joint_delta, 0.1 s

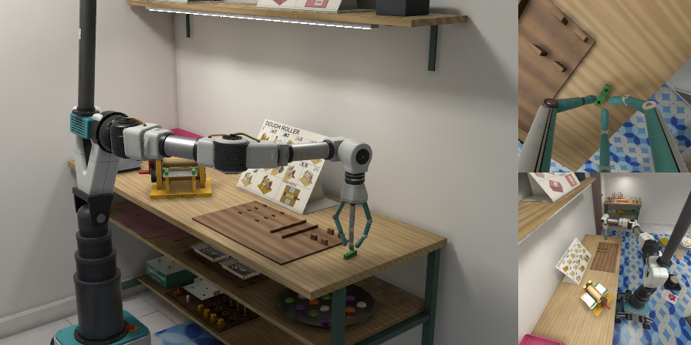R joints 98 74 -96 62 92 -87 69, 515 -740 846, -1 0 -100, 16 -99 0, 24, tips 0 -24 199, 14 8 200, -13 8 200. Torso joints 271. Base. Camera -878 -2045 1663, 59 75 -29, 78 -62 -1

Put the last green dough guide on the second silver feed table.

R496501499503501505502501t500500500i500500500m500500500 B500500500
